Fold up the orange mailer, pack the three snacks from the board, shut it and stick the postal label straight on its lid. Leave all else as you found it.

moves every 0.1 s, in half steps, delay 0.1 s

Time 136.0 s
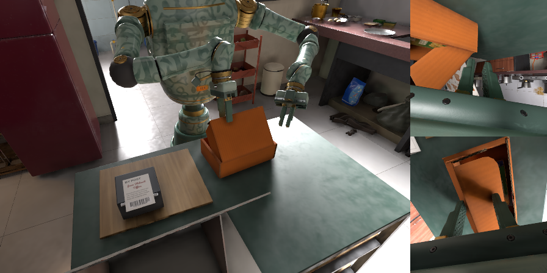C538 R516606411512595470464532588044e439563413 L569618417465560428583484447015e615570522

Le479550515
L500502498500500500486e475552512
L500510476510518499500e478532467
L498518446520542499500e476508409
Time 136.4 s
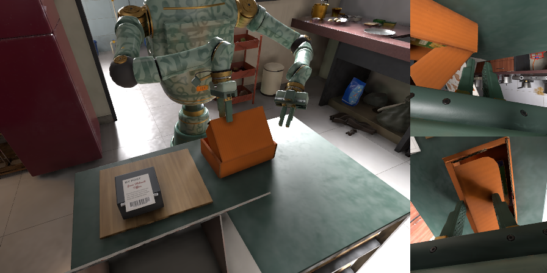C538 R516606411512595470464532588044e439563413 L569618417465560428583484447015e611581525

L491516426522556501500
L483516429518556503500
L480516433516552505500
L462526440514542503500
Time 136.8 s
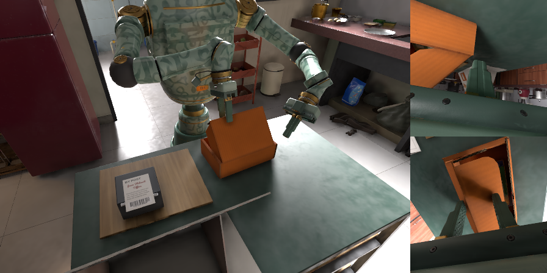C538 R516606411512595470464532588044e439563413 L568621406447567449564492423000e604582503

L439540450510528501500
L421554461506514500500
L416558469
L435544488
